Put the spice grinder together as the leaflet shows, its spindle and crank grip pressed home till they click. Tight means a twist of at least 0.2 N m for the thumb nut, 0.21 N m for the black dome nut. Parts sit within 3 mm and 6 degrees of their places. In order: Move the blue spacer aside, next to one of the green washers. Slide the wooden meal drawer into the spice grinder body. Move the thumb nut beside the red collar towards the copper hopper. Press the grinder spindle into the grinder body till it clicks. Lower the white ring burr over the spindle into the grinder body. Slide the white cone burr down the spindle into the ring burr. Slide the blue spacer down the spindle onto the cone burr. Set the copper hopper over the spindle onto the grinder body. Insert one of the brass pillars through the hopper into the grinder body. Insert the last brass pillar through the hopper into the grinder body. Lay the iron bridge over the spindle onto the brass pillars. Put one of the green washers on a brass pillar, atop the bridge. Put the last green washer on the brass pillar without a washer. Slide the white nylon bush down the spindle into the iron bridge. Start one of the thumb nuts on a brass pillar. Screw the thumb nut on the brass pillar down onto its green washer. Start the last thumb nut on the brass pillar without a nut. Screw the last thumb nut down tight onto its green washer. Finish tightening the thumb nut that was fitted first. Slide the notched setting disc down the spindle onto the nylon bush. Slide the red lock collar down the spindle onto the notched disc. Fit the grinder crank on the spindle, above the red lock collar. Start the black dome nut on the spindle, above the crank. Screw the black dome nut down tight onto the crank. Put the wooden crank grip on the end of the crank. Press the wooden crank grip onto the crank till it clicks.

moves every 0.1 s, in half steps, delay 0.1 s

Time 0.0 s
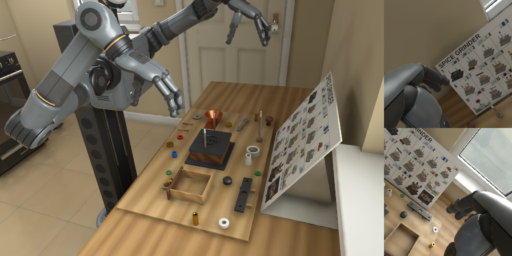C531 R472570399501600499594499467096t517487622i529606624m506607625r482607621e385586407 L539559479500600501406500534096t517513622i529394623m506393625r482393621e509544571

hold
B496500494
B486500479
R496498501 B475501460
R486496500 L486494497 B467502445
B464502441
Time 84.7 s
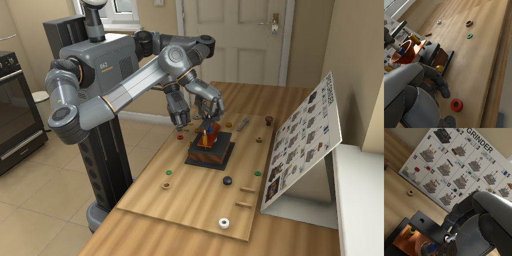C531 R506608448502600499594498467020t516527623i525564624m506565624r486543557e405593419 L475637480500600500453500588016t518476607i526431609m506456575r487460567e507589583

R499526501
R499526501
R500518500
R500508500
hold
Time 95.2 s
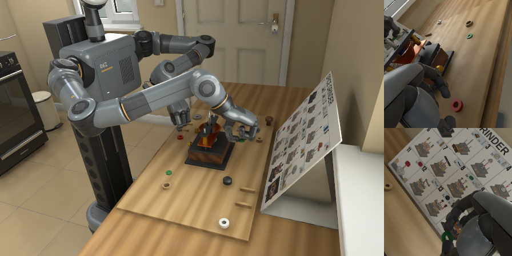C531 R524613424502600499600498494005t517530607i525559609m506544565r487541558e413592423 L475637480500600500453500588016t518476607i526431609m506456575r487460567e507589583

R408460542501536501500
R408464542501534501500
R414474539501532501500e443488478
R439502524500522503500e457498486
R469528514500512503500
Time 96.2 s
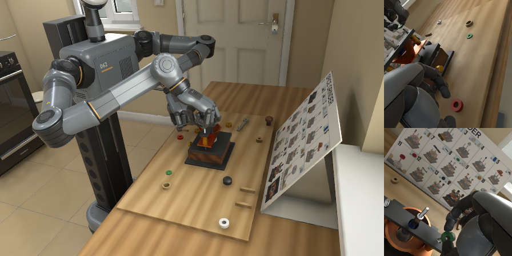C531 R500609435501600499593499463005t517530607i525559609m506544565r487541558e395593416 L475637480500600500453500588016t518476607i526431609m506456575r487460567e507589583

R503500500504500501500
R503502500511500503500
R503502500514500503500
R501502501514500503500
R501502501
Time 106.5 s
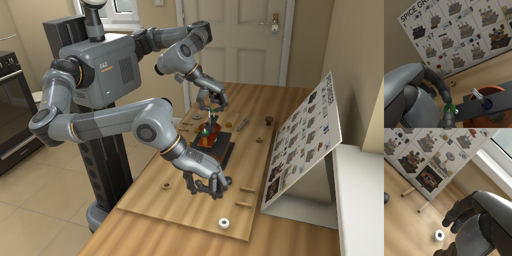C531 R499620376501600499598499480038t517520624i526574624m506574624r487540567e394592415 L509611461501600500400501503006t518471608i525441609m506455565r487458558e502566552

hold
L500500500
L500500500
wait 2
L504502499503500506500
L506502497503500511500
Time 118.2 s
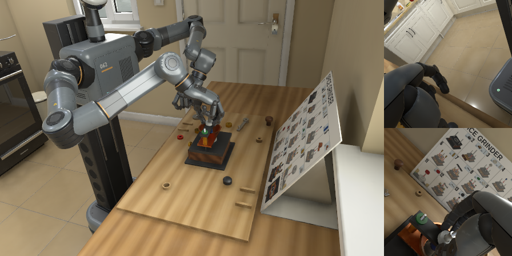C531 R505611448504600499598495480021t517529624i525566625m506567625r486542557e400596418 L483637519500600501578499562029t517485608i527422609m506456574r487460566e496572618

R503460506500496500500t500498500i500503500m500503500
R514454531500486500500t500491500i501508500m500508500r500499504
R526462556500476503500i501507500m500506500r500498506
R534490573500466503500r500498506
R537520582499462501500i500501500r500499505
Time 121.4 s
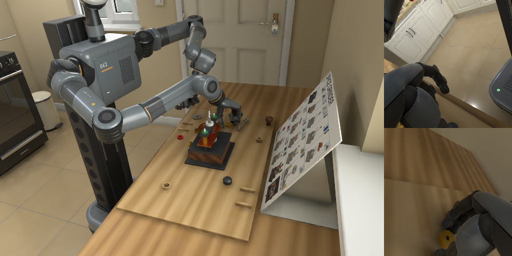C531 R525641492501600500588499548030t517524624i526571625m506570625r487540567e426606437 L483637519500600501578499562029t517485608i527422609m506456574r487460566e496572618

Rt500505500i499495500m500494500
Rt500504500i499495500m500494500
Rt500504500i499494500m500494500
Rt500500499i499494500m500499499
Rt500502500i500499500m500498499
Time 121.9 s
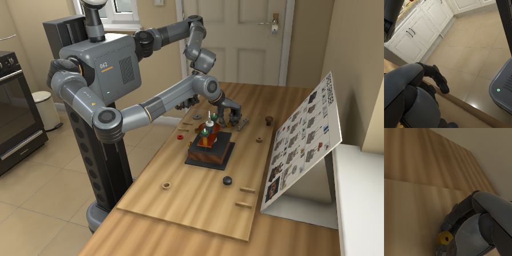C531 R525641492501600500588499548021t517527624i525564625m506565625r487540567e426606437 L483637519500600501578499562029t517485608i527422609m506456574r487460566e496572618

Rt501508498i500498499m500496498r500500499
Rt501513497i500497498m500494498r500500497
R500488500
R499468499i500495499m500494498r500500497
R497442497500498500500t501510498r500500497
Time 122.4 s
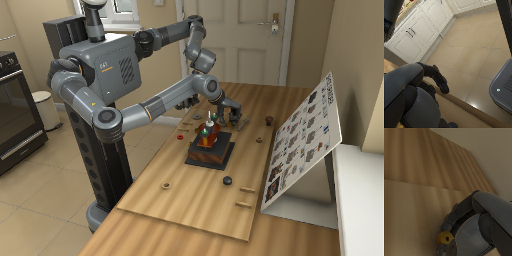C531 R525638491501600500588499548019t517529624i525564624m506564625r487540564e426605437 L483637519500600501578499562029t517485608i527422609m506456574r487460566e496572618

R494420492500496500500r500500497
R489408480500494500500
R483408466500490500500r500500497
R477416452501486501500e486456472
R471426441501482501500t501512497i500495498m500493498r500501497
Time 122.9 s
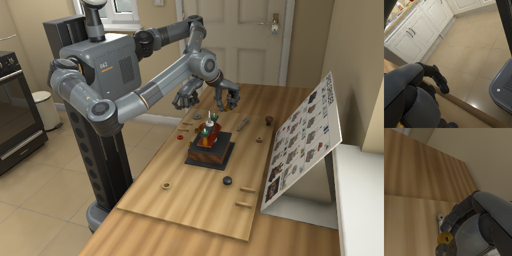C531 R522615485501600500584499554019t517528624i525564625m506564625r487540559e425595432 L483637519500600501578499562029t517485608i527422609m506456574r487460566e496572618

R464438431500478500500t501514496i500494498
R461448425500476500500m500492497
R460458421499474501500r500501499
R461464420500474503500
R468484435501480501500r500501499
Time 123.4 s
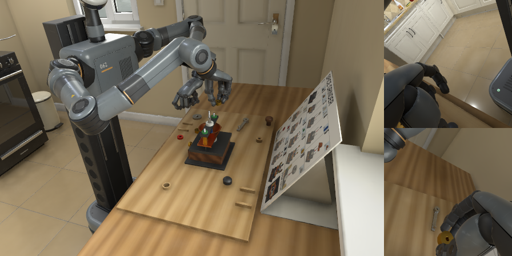C531 R512603467502600499572499570018t517529624i525564624m506564625r487542557e418590426 L483637519500600501578499562029t517485608i527422609m506456574r487460566e496572618

R480516463501490501500
R491528486499496501500
R499516499
R501504501
hold
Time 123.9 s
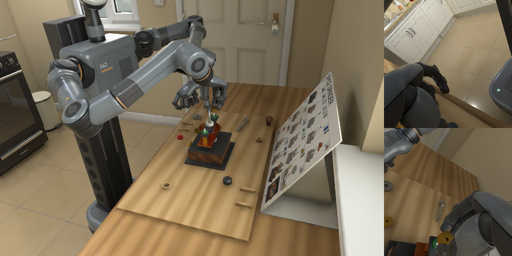C531 R509605460501600499566500575018t517529624i525564624m506564625r486542556e414591423 L483637519500600501578499562029t517485608i527422609m506456574r487460566e496572618

R499500499
hold
hold
R499500499
hold
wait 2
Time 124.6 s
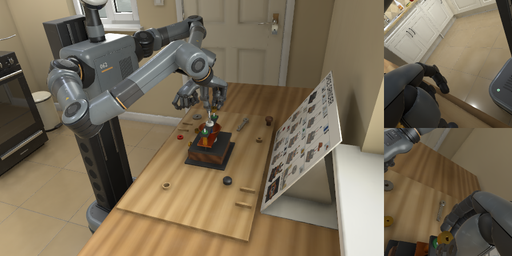C531 R509605460501600499566500575018t517529624i525564624m506564625r486542556e414591423 L483637519500600501578499562029t517485608i527422609m506456574r487460566e496572618

R501502501500500497500
R503502503500500494500
R501504501499500496500
R500504500
R500508500
R500512500
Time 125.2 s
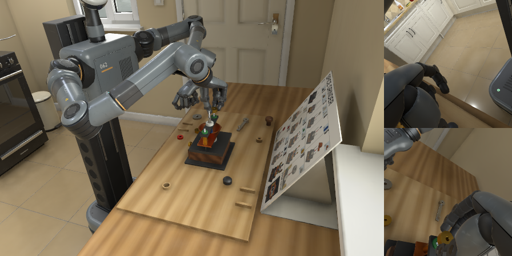C531 R509606460503600499566499575018t517529624i525564624m506564625r486542556e413592423 L483637519500600501578499562029t517485608i527422609m506456574r487460566e496572618

R499514501
R499512501
hold
hold
hold
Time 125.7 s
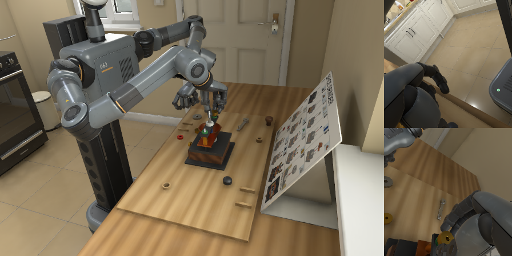C531 R509609460503600499566499575018t516529624i525564624m506564625r486542556e413593423 L483637519500600501578499562029t517485608i527422609m506456574r487460566e496572618

R499500501500520500500
R499500501500544500500
R499500501500572500500
R501502501499598501500
R501502501499610501500
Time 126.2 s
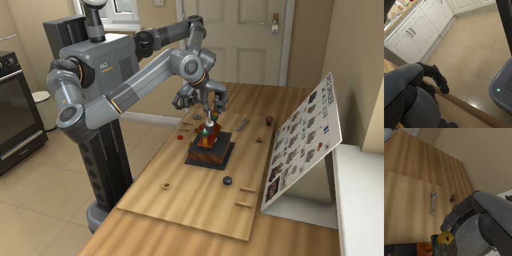C531 R509609460502600498590499543018t516529623i525564624m506564625r486542556e408593421 L483637519500600501578499562029t517485608i527422609m506456574r487460566e496572618

R501502501497614500500
R503502503499614499500
R503500500499614499500
R503500500499614501500t503513496e575480546
R504502501497614503500e572448546
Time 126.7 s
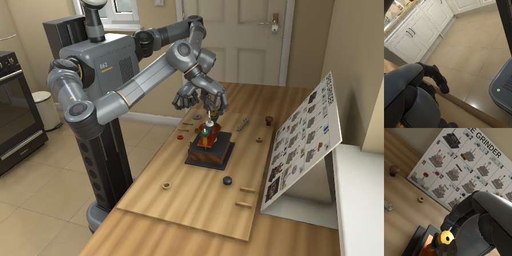C531 R510609460499600498583499444018t516529623i525564624m506564625r486542556e421591428 L483637519500600501578499562029t517485608i527422609m506456574r487460566e496572618

R503502500497614503500e568414548
R501500499496606501500e556382549 Le500498500
R501498499497568500500e531410534
hold
R500498500500504500500
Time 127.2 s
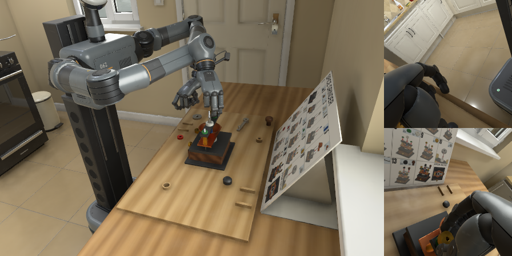C531 R510609460497600498516499401018t517529623i525564624m506564625r486542556e431572436 L483637519500600501578499562029t517485608i527422609m506456574r487460566e496571618

hold
R500500500t502510498i500495499m500494498
R500500500499492501500t500504499i500498499m500498499e491482494
R500500500499478501500t500499500i500501500m500501500e482462487
R500500500499444501500t500499500m500501500e462454471
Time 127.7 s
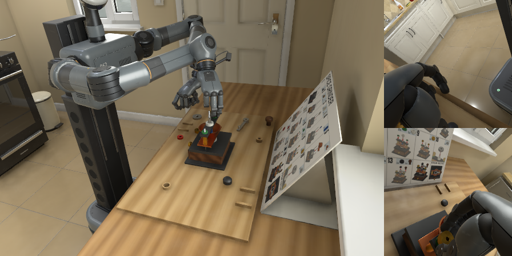C531 R510609460497600498519498402020t517528623i525564624m506564625r486542556e430567436 L483637519500600501578499562029t517485608i527422609m506456574r487460566e496571618

R497500500499408504500t500499500i500502500m500502500e435464450
R494502500499390507500t500498500i500503500m500502500e426500441
R494502500499388507500t500497500i500504500m500503500
R497502500499388507500t500498500m500504500r500499502
R497500500499388510500r500499504
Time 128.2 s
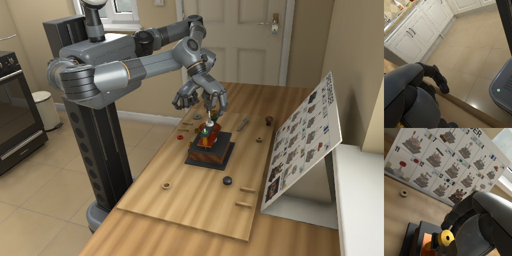C531 R510609461496600492582499443026t517525623i525567624m506568625r486542556e416565425 L483637519500600501578499562029t517485608i527422609m506456574r487460566e496571618

R497498500500388511500i500501500m500501499r500498506e455502478
R499498499500392511500r500499506
R500498497503396511500r500499505
R500498497506398511500r500500504
R501498499506396514500
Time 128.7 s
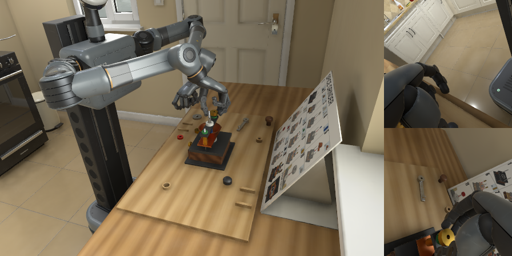C531 R509609460496599486587510547029t517524623i526570625m506570624r487540564e409568420 L483637519500600501578499562029t517485608i527422609m506456574r487460566e496571618

R501498499506392514500
R500500500507388516500
R500500500506388517500e590504566
R501498501504388516500
R501496501504388516500e595486603
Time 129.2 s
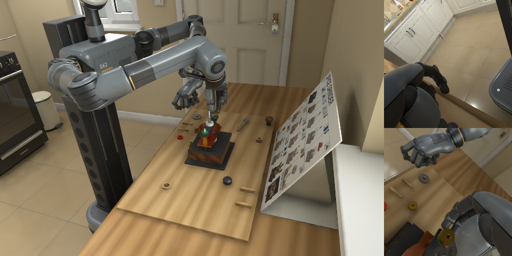C531 R509609459497599487505513599029t517524623i526570625m506570624r487540566e429571434 L483637519500600501578499562029t517485608i527422609m506456574r487460566e496571618

R500500503504420513500
R500498503501466507500
R496500499
R496500499499498501500
hold
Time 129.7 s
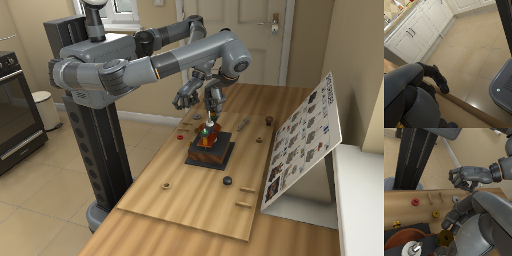C531 R509609460497599488460510591029t517524623i526570625m506570624r487540566e438570445 L483637519500600501578499562029t517485608i527422609m506456574r487460566e496571618

R501500501
Rt500501500
R500500500500506500500t500505500i500496500m500496500
R500500500500516500500
R500502500499546496500t500504500i500495500m500496500
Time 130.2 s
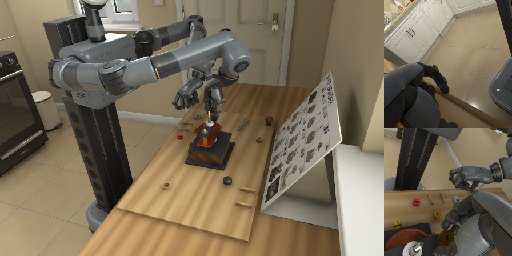C531 R510609460496599487460510591027t517526623i525569625m506569624r487540566e438570445 L483637519500600501578499562029t517485608i527422609m506456574r487460566e496571618

R500502500496582490500t500503499i500499499m500499499e429502418
R497500500494604486500t501512496i500495498m500496498r500500498
R496500501496612484500t502520493i499491497m500492497r500500497
R497500503496612484500t503520493i499489497m500491497e408478437
R499500504497608486500t504521493i499488497m500490497r500500497
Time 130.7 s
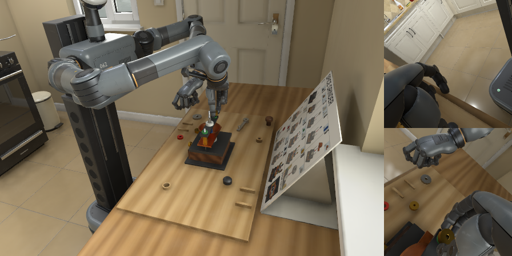C531 R510610460495599486543514589019t516531622i525567624m506566624r487540564e417568424 L483637519500600501578499562029t517485608i527422609m506456574r487460566e496571618

R500500503496604484500r500500497
R500500503496602484500t504520493i499489497m500492496
R500500503494602486500t503518494i499491497m500493497r500500497
R501500504494602486500t503516495i499492498m500494497 L500500500
R503500503494602486500t503514496m500495498r500501497
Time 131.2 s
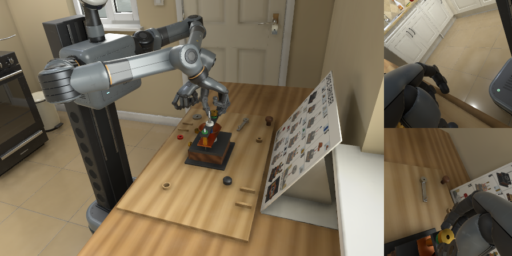C531 R509610460494599487599507515018t516531622i525566624m506565624r487540560e408562421 L483637519500600501578499562029t517485608i527422609m506456574r487460566e496571618

R503500503494606486500t503513496e543484525
R504500501491610486500i499492498
R507500501491612486500r500501499
R506500500491612486500m500494497e582500562
R506498500491612486500t503515496r500501499e575476574
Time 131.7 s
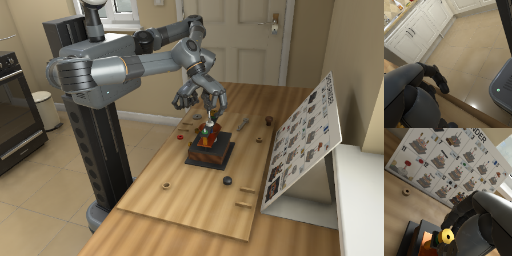C531 R510610461495599489566495425018t516530622i525566624m506565624r487542557e424560432 L483637519500600501578499562029t517485608i527422609m506456574r487460566e496571618

R504498499490598487500e563454582
R504496499493558493500
hold
hold
hold
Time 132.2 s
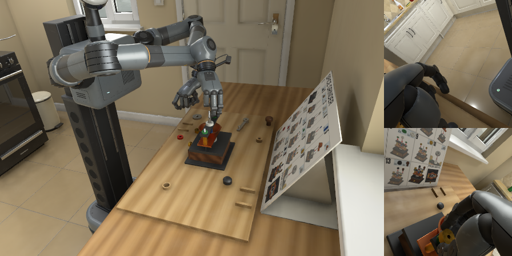C531 R510610461495599488516489402018t516531623i525566624m506566624r486543556e432554442 L483637519500600501578499562029t517485608i527422609m506456574r487460566e496571618

R501496499497494500500t502510497i500495498m500495498e496488501
R501498499499480501500t500502500i500499500m500499500e486478494
R501498499501444507500t500499500i500501500m500501500
R500498497504408513500t500499500i500502500m500502500
R497500497506392514500t500499500i500502500m500502500e423498433
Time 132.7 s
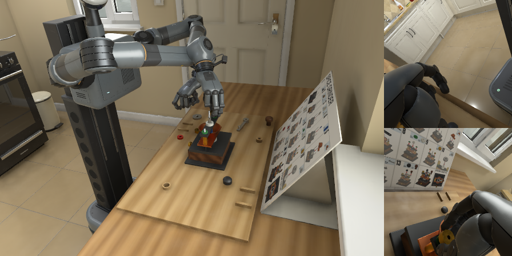C531 R510610461495599488535490407021t516529623i525566624m506567624r486543556e428551439 L483637520500600501578499562029t517485608i527422609m506456574r487460566e496571618

R497500497507388513500
R497500497507388513500m500500499e423508447
R497500497506388514500m500499500
R499498499507394513500t499500499
R500498497509400511500t500499499m500500501r500499502
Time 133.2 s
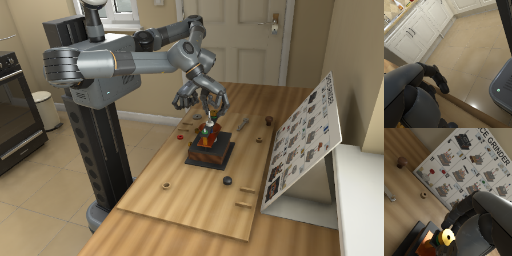C531 R509610461495599487599504491023t516528623i525568624m506568624r486543556e408554423 L483637519500600501578499562029t517485608i527422609m506456574r487460566e496571618

R500498497507404510500t500499500
R500498497506406511500e516516501
R501498499506404511500t500499501r500500502
R501498499507400513500e557532519
R501498499506394514500
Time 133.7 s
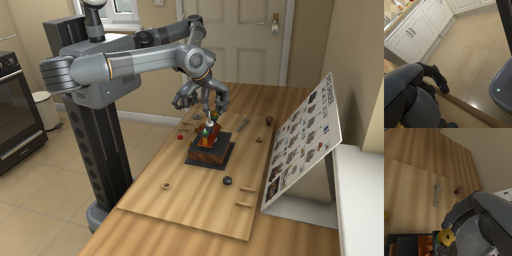C531 R509610460496599487569512572025t516526623i526569624m506568624r487542559e413560424 L483637519500600501578499562029t517485608i527422609m506456574r487460566e496571618

R503498500506390514500m500501500r500500501
R501500499507390516500e599526573
R500498500506388517500
R501498501503402514500
R499500501501444510500i500499500
